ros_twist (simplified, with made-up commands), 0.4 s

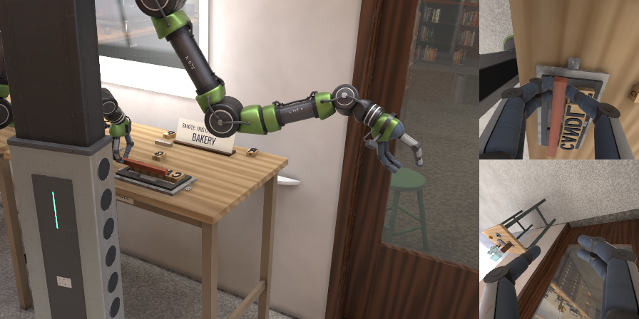R 91 -913 265, 4 -57 -82, 54 71 -46, 57, tips 0 -38 146, 12 37 146, -12 36 147. L 309 48 67, -4 -2 -100, 97 -24 -4, 14, tips 0 16 144, 12 -15 146, -12 -15 146. Base. Camera -1246 -790 795, 89 23 -39, 26 -97 3

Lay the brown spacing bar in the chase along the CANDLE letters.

right_twist: {linear: {x: 0.000, y: 0.000, z: 0.000}, angular: {x: 0.00, y: 0.00, z: 0.00}}
right_gripper: {position: 0.057}
right_thumb: {thumb_x: 0.000, thumb_y: 0.000, thumb_z: 0.000}
right_index: {index_x: 0.000, index_y: 0.000, index_z: 0.000}
right_middle: {middle_x: 0.000, middle_y: 0.000, middle_z: 0.000}
left_twist: {linear: {x: 0.004, y: 0.000, z: -0.004}, angular: {x: 0.00, y: 0.00, z: 0.00}}
left_gripper: {position: 0.000}
left_thumb: {thumb_x: 0.000, thumb_y: 0.000, thumb_z: 0.000}
left_index: {index_x: 0.000, index_y: 0.000, index_z: 0.000}
left_middle: {middle_x: 0.000, middle_y: 0.000, middle_z: 0.000}
cmd_vel: {linear: {x: 0.000, y: 0.000}, angular: {z: 0.000}}
